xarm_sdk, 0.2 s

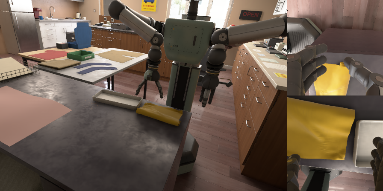R 419 -96 98, 14 2 -99, 23 -97 1, 126, tips 0 -75 145, 23 74 147, 0 74 146, -23 75 146. L 447 219 150, -2 1 -100, 100 -1 -2, 30, tips 0 25 145, 23 -23 147, 0 -23 146, -23 -23 147. Base. Camera 1266 226 527, -83 -35 -44, -42 90 8
right.set_servo_cartesian([419.0, -95.8, 97.7, 179.4, -8.0, 13.3])
right.set_gripper_position(850)
right.move_thumb(0.0, -74.7, 145.3)
right.move_index(23.0, 73.7, 146.6)
right.move_middle(0.0, 73.7, 146.4)
right.move_ring(-23.0, 74.8, 146.3)
left.set_servo_cartesian([447.2, 219.0, 150.0, -178.9, -0.7, 89.2])
left.set_gripper_position(203)
left.move_thumb(0.0, 24.8, 144.9)
left.move_index(23.0, -22.6, 146.6)
left.move_middle(0.0, -23.0, 146.4)
left.move_ring(-23.0, -22.7, 146.8)
base.move(0.0, 0.0, 0.0)

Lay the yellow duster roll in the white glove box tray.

right.set_servo_cartesian([422.7, -92.7, 97.1, 179.6, -7.7, 8.5])
right.set_gripper_position(805)
right.move_thumb(0.0, -68.5, 144.9)
right.move_index(23.0, 67.4, 146.6)
right.move_middle(0.0, 65.9, 146.5)
right.move_ring(-23.0, 67.1, 146.3)
left.set_gripper_position(201)
left.move_thumb(0.0, 24.9, 144.8)
left.move_index(23.0, -22.7, 146.6)
left.move_middle(0.0, -23.1, 146.4)
left.move_ring(-23.0, -23.2, 146.8)
base.move(-0.1, 0.0, 0.0)
